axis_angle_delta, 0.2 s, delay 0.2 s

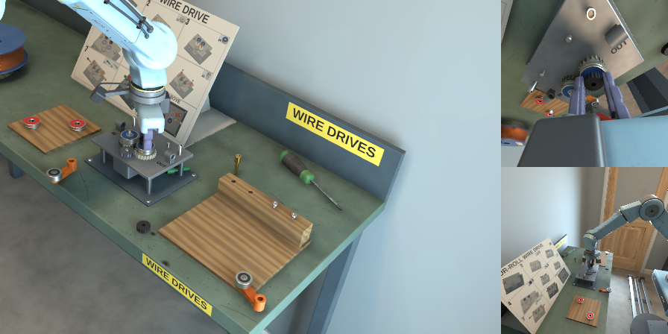R 633 52 91, -1 1 -100, -55 -83 0, 24. Base. Camera -2 -619 707, 68 44 -59, 62 -77 14

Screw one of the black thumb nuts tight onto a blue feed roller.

position: 0.5 -1.1 -0.2; rotation: -0.02 0.01 -1.00 55.6; gripper: 0.0
